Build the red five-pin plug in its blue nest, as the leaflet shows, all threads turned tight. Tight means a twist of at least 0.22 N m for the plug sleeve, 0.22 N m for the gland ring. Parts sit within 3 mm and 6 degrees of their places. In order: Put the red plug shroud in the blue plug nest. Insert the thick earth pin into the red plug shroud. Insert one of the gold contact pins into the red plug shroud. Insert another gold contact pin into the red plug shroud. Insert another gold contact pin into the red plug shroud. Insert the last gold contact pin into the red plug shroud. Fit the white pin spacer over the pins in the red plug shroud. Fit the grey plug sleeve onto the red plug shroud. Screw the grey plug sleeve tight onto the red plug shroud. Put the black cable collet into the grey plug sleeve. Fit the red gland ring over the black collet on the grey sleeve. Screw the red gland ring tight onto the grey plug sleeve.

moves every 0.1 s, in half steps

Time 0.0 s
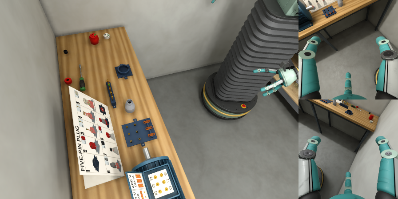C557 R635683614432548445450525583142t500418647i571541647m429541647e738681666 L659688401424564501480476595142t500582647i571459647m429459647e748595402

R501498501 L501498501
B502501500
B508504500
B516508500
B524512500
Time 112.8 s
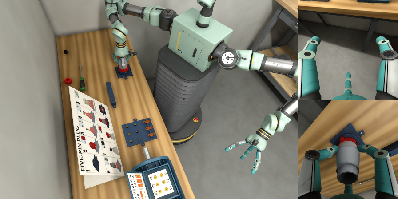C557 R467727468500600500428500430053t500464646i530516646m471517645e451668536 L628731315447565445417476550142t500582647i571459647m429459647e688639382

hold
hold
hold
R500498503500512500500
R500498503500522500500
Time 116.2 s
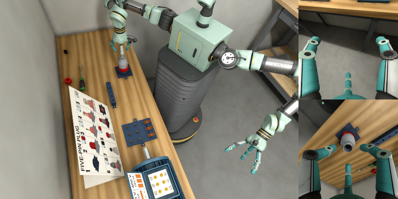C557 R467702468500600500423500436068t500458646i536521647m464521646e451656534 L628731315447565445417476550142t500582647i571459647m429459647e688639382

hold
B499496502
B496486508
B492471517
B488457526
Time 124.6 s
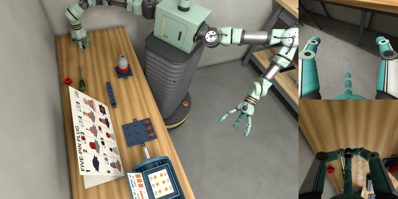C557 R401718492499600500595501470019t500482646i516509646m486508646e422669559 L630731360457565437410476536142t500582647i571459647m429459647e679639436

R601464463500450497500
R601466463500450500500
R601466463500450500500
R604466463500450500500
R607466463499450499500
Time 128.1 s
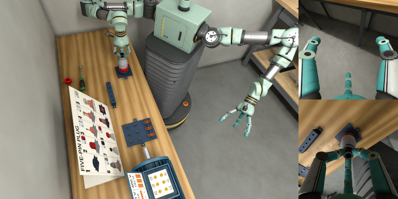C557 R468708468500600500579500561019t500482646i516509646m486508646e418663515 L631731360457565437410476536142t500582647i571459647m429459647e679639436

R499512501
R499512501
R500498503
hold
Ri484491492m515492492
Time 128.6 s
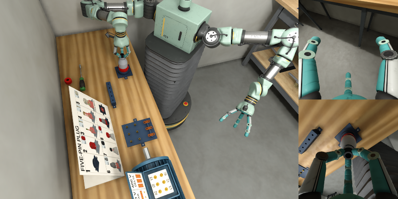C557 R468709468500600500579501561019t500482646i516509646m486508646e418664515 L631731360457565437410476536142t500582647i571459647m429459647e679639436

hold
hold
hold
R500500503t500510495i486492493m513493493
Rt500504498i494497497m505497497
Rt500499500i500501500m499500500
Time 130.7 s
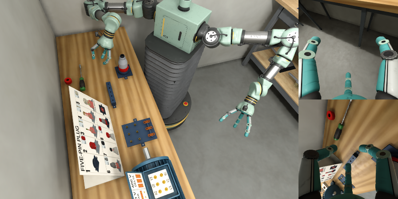C557 R433710457459583463586549515063t500460646i534520646m466520646e418676535 L631731360457565437410476536142t500582647i571459647m429459647e679639436

R393548470447538523500
R386552469453540515500
R380554466469540494500
R379554464486540474500
R389548466503534458500
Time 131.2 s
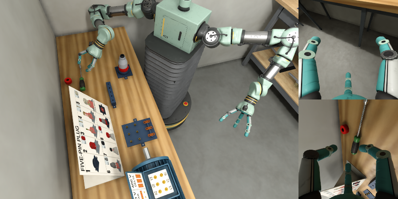C557 R409721450443570456582552477063t500460646i534520646m466520646e421688542 L631731360457565437410476536142t500582647i571459647m429459647e679639436

R402542467515530449500
R417534472522526448500
R425530475525524448500
R431528478526522449500
R432528479528520451500
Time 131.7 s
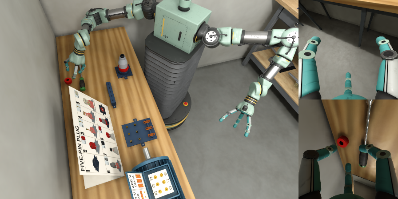C557 R393729444463589475590528466063t500460646i534520646m466520646e420687527 L630731360457565437410476536142t500582647i571459647m429459647e679639436

R439526481528516454500
R446524485526514458500
R454522487520514466500
R461522491514514478500
R473516495507510487500
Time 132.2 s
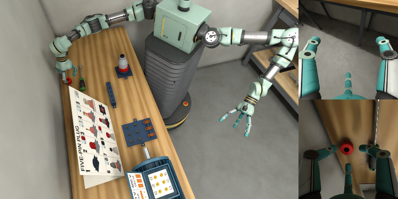C557 R381735440492600496591505458063t500460646i534520646m466520646e422683503 L630731360457565437410476536142t500582647i571459647m429459647e679639436

hold
hold
hold
hold
hold
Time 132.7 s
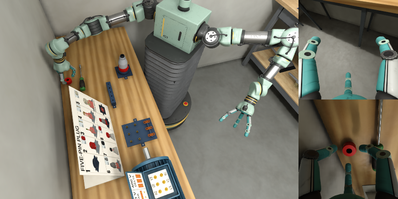C557 R380737440494600498590504456063t500460646i534520646m466520646e424682499 L631731360457565437410476536142t500582647i571459647m429459647e679639436

R500510503503492500500t500505500i496498500m504498500
R503520503503486500500
R503532503503484500500i496498500m504498500
R503534503t500501500i499500500m501500500
R501530501t500504499i495497499m505497499
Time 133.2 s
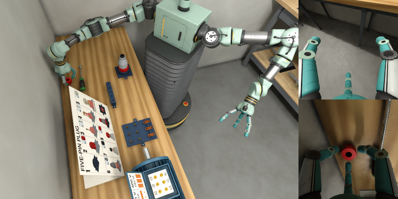C557 R380742440495600499593505463055t500465646i530518646m470518646e424684498 L631731360457565437410476536142t500582647i571459647m429459647e679639436

R501522501t500502500i498499500m502498500
Rt500504499i495497499m505497499
Rt500500501i500500501m500500501
R501500504t500504500i495497499m505497499
Rt500499501i502501501m499501501
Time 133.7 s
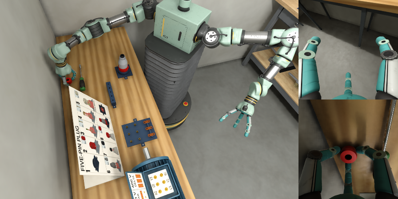C557 R380744440494600499593505463046t500468646i526516646m473515646e425686498 L631731360457565437410476536142t500582647i571459647m429459647e679639436

hold
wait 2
Rm499500500
R503498503
hold
Ri502501500
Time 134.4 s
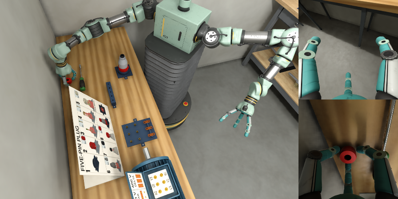C557 R380744440494600499593505463049t500467647i528516647m472516647e425686498 L631731360457565437410476536142t500582647i571459647m429459647e679639436

hold
hold
R500498503500500497500t500505500i493496500m505497500
R500498503500498497500i491495500
R501498501500496497500t500506500i495497500m505497500
R503494503499494499500t500501500m501500500
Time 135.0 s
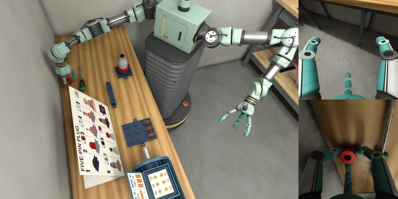C557 R380744440496600499593503464040t500472647i524514647m475514647e425686498 L631731360457565437410476536142t500582647i571459647m429459647e679639436

R511478506500488500500t500506498i493496497m508496497
R524458510500478500500t500512495i485491493m515491493
R548438518500462500500t500516493i480488490m520488490
R572426525501448499500i481489491
R591422531503434500500
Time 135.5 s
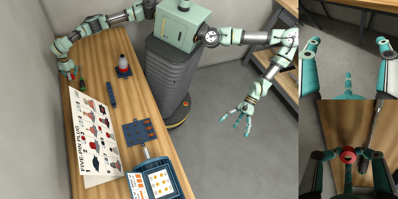C557 R388735443496600498599504486037t500473646i522513646m477514646e422684505 L630731360457565437410476536142t500582647i571459647m429459647e679639436

R603424534504426499500
R607428536504418499500
R606432534504414499500
R603436534504412499500
R598440533503412497500
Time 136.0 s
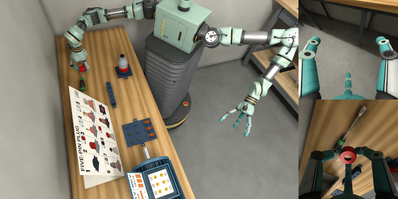C557 R409721449496600499590504543037t500473646i522513646m477514646e419679518 L631731360457565437410476536142t500582647i571459647m429459647e679639436

R594444531503412497500
R593448530503412497500
R593450530504412499500
R594450531504412499500e496462510
R597452531503412497500e497454503
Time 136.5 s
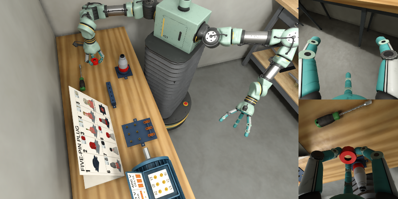C557 R429711455497600499548502588037t500473646i522513646m477514646e418674522 L631731360457565437410476536142t500582647i571459647m429459647e679639436

R598452533503412497500e497450503
R606452534503414497500e500448497 Le499498496
R611454537503414497500e502450487
R618458539503418497500e502452482
R620466540501422496500e505452476
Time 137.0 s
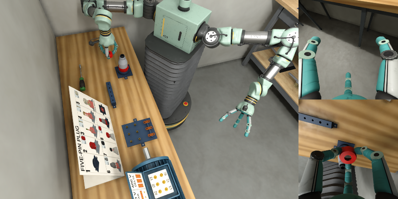C557 R451702462499600500489500599037t500473646i522513646m477514646e418663521 L631731360457565437410476536142t500582647i571459647m429459647e679639436

R611480537500432497500
R596498533500442497500
R569516522500456497500
R542526515500468497500
R520524509
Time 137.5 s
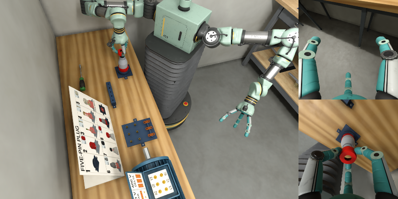C557 R467703467500600500454500589037t500473646i522513646m477514646e418660515 L631731360457565437410476536142t500582647i571459647m429459647e679639436

hold
hold
hold
R500498503500500500500
Rt500514495i481490491m518488491
hold
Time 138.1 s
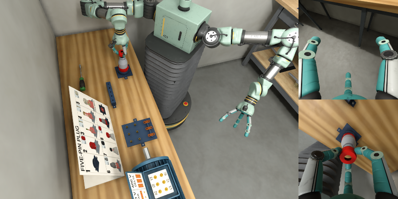C557 R468704467500600500453500588037t500473646i522513646m477514646e418662515 L631731360457565437410476536142t500582647i571459647m429459647e679639436

hold
R497498503
hold
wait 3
R500502503
R499506504
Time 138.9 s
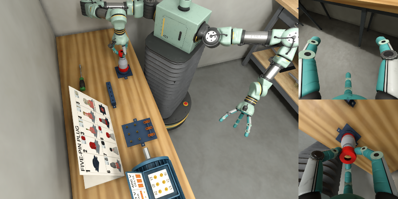C557 R467704467500600500453500588037t500473646i522513646m476513646e418662515 L631731360457565437410476536142t500582647i571459647m429459647e679639436

R500512506
R500512506
R499514504
R500512503
R500512503
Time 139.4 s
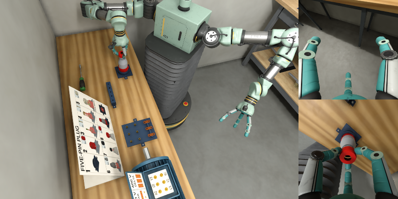C557 R467707468500600500453500588037t500473646i522513646m476513646e418665515 L631731360457565437410476536142t500582647i571459647m429459647e679639436

R500512503
R500512503
R500512503
R500508503
hold
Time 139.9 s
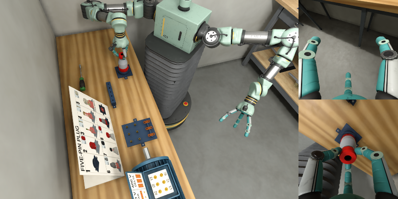C557 R467709468501600500453500588037t500473646i522514646m476513646e418667515 L631731360457565437410476536142t500582647i571459647m429459647e679639436

R500498503
hold
hold
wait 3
R499498501501544501500t500517493i479486488m523488489
R500498503501588501500t500522490i474483484m528485484
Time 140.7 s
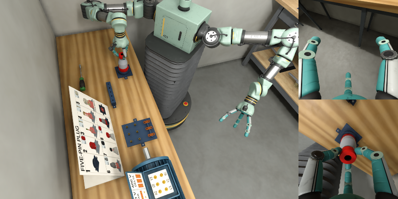C557 R468709468501600500456500590037t500473646i522513646m477514646e418666515 L631731360457565437410476536142t500582647i571459647m429459647e679639436

R499498501500626503500i472483483m528484484
R500500503499638501500t500522490m527483484
R499500504499640501500
R499498504499642501500
R500498503500642500500e501464507
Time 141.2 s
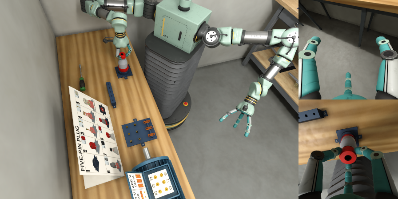C557 R468710468499600500546501589036t500474646i522513646m478514646e418657517 L631731360457565437410476536142t500582647i571459647m429459647e679639436

R500498503500642500500
R500500503500642500500i471485483m527482484
R499498501499642501500
R499498501499642501500
R499498501499640501500
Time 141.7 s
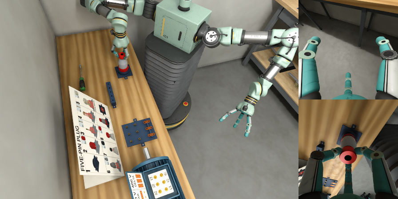C557 R468710468499600500600501509036t500474646i522513646m477514646e419649518 L631731360457565437410476536142t500582647i571459647m429459647e679639436

R499500501500640500500
R499500501500640500500
R499500501500642500500
R500498503499642501500
R500498503499642501500
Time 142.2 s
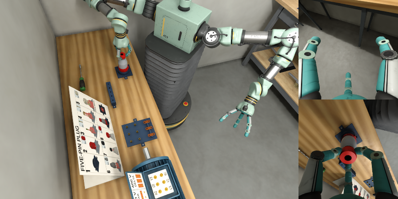C557 R468710468499600501562502421036t500474646i522513646m477514646e422640519 L631731360457565437410476536142t500582647i571459647m429459647e679639436

R499500501499642501500
R499500501499642501500e510464502
R499500501499642501500
R499500501499642501500
R499498501499640501500
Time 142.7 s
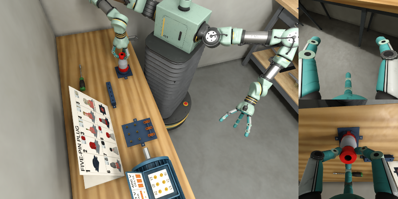C557 R468710468499600502467501406036t500474646i522513646m477514646e425632518 L631731360457565437410476536142t500582647i571459647m429459647e679639436

R497498503499640501500
R499498504499634501500
R499498504499598501500
R500498503499554501500
hold
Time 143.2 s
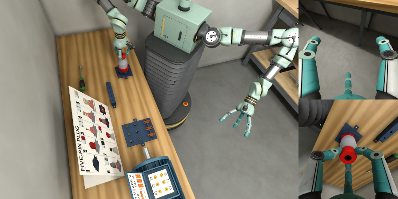C557 R468710468500600502409500459036t500474646i522513646m477514646e428624518 L631731360457565437410476536142t500582647i571459647m429459647e679639436

hold
hold
R499498501499496501500t500517493i477488488m521486489
R499498501499486501500t500506498i492496497m508495497
R499498501500450500500t500499500i501500500m499500500
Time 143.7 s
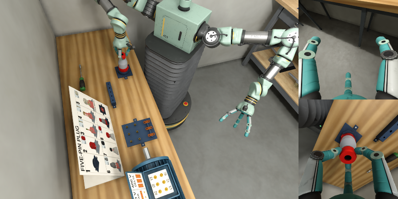C557 R468710467499600501410500457038t500473646i522513646m476513646e428624518 L631731360457565437410476536142t500582647i571459647m429459647e679639436

R499500504500410500500t500498500i502501500m499501500e482538501
R500500503501378499500t500497500i503501500m498502500
R499500504500364500500t500497500i503502500m498502500
R500498503501360499500i503501500m498502500
R500498503501358499500i503501500
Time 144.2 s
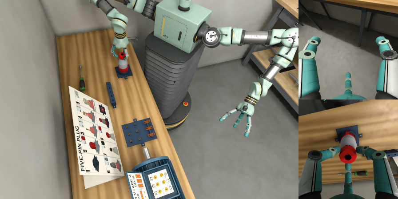C557 R467710468499600501473501404046t500468646i526516646m473516647e424632519 L631731360457565437410476536142t500582647i571459647m429459647e679638436

R503498503501358499500t500499500m498501500
R500498503500360500500i502501500
R500498503500360500500t500499500
R499498504500360500500
R500498503501360499500
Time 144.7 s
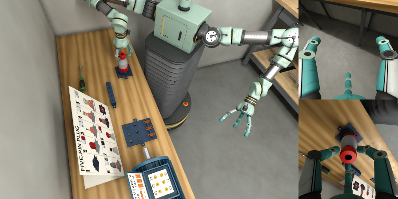C557 R468710467498600500566501425050t500467646i529517646m471517647e422640518 L631731360457565437410476536142t500582647i571459647m429459647e679639436

R500498503501360499500
R500498503501360499500
R500498503500360500500
R499500504500360500500
R499500504500358500500e492548497
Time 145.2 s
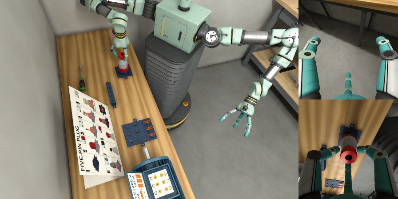C557 R468710468499600500599501515050t500467646i529517646m471517647e420648518 L631731360457565437410476536142t500582647i571459647m429459647e679639436

R499500504500358500500
R500498503500360500500
R500498503500360500500
R500498503501360499500
R500498503501360499500
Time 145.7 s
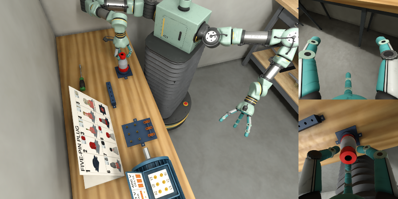C557 R468710468500600500541500591050t500467646i529517646m471517647e418657517 L631731360457565437410476536142t500582647i571459647m429459647e679639436

R499498501501360499500e499548487
R499498501500360500500
R499498501500360500500
R500498503500360500500
R500498503500366500500
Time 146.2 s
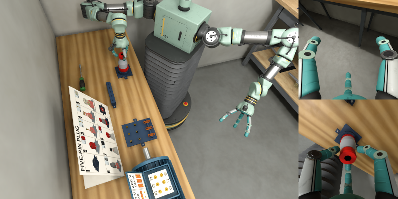C557 R467710468500600500446500584050t500467646i529517646m471517647e418666515 L631731360457565437410476536142t500582647i571459647m429459647e679639436

R500498503500402500500
hold
R500498503500482500500
hold
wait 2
R500498503500502500500t500508500i493496500m507496500
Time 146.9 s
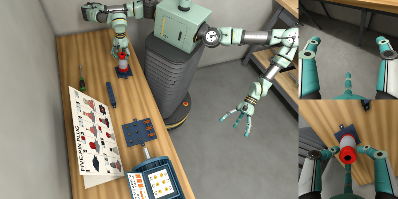C557 R467710468500600501422500562050t500467646i529517646m471517647e418669514 L631731360457565437410476536142t500582647i571459647m429459647e679639436

R499498504500504500500t500502500i497498499m504498499
R499498504500508500500t500510497i487493495m514492495
R497498503500518500500t500517493i478488490m522487489
R499498501500554500500t500523489i473485485m528484484
R500498503499592501500t500522490m526484485
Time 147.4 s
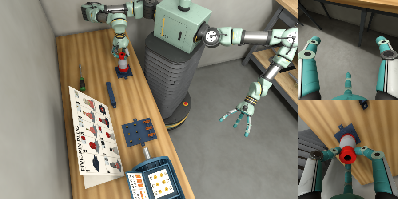C557 R467710468500600501426499567038t500472646i523513645m477514646e418668514 L631731360457565437410476536142t500582647i571459647m429459647e679639436

R500498503499622501500i475486486
R500498503499634501500
R500498503497638500500
R500498503497638500500
R500498503497638500500
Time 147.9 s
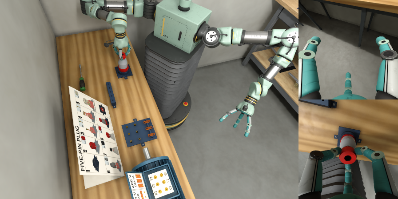C557 R467710468500600500501500600037t500473645i522513645m477514646e418660517 L631731360457565437410476536142t500582647i571459647m429459647e679639436

R500498503499638501500
R500498503499638501500
R499496501499638501500
R499496501499638501500e504464504
R499498501499638501500
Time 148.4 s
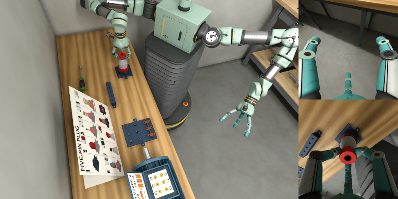C557 R468710468499600500589501547037t500473645i522513645m477514646e419651518 L631731360457565437410476536142t500582647i571459647m429459647e679639436

R500498500499638501500
R499498501499638501500
R500498503499638501500
R500498503499638501500i476484486m526484485
R500498503499638501500
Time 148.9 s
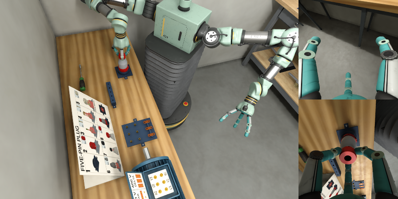C557 R468710468499600500588501453037t500473645i522513645m477514646e421643519 L631731360457565437410476536142t500582647i571459647m429459647e679639436

R499498501499640501500
R499498501499640501500
R499498501499638501500
R499498501500638500500
R497498503500638500500e511466500
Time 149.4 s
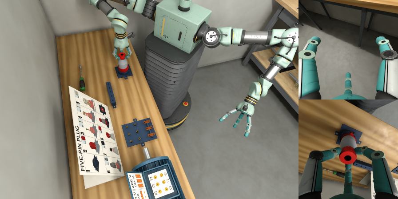C557 R468710467499600501510501401037t500473645i523512645m477513646e424634518 L631731360457565437410476536142t500582647i571459647m429459647e679639436

R499498504499638501500
R499498504499638501500
R500498503499638501500i475485486m525483485
R500498503499632501500
R500498503500596500500
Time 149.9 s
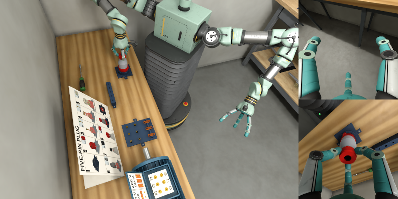C557 R468710467499600501430500429037t500473645i523512645m477513646e427626518 L631731360457565437410476536142t500582647i571459647m429459647e679639436

hold
R499496504500518500500
hold
hold
R500498503
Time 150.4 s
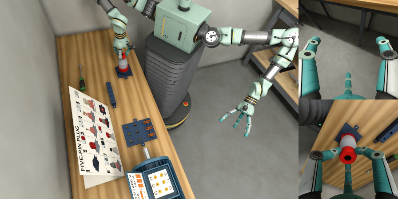C557 R467710468499600501411500455037t500473645i522513645m477513646e428624518 L631731360457565437410476536142t500582647i571459647m429459647e679639436

R500498503500498500500t500511496i487492494m513491494
R500498503500496500500t500499500i499500500m501500500
R500498503500470500500t500499500i501501500m499501500
R500498503500430500500t500498500i502501500m498502500
R500498503500392500500i502501500
R500498503501370499500
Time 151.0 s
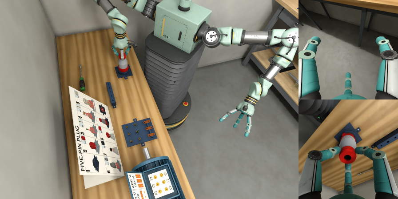C557 R468710468499600501428500430043t500469646i525514645m475514646e427627518 L631731360457565437410476536142t500582647i571459647m429459647e679638436

R500498503501362499500
R500498503501360499500
R500498503500360500500i501501500m498501500
R500498503500362500500t500499500i502501500e483548500
R500498503500362500500
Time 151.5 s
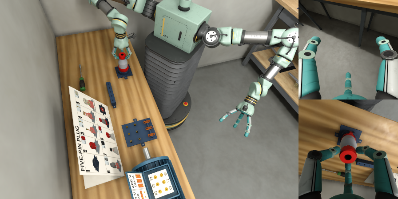C557 R468710468499600501508501400045t500469646i526515645m473515646e423635519 L631731360457565437410476536142t500582647i571459647m429459647e679639436

R500500503501362499500i502501501
R500498503501360499500t500499501
R500498503501360499500m499501501
R500498503500360500500
R500498503500362500500
